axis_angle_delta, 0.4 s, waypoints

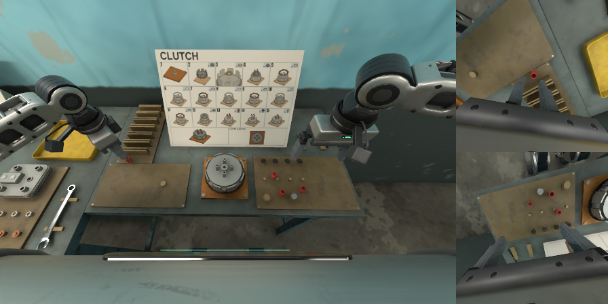R 332 -231 132, 0 0 -100, 1 100 0, 110. L 385 329 68, 1 0 -100, 72 70 1, 28. Base. Head 0 57. Camera 110 0 494, 54 0 -84, 0 -100 0

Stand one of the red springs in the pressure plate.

right position: 0.0 0.0 0.0; rotation: -0.52 0.43 -0.74 0.1
left position: 0.3 0.3 -2.1; rotation: 0.00 0.00 1.00 14.0
base: 0.0 0.0 0.0
head: 0.1 -0.1
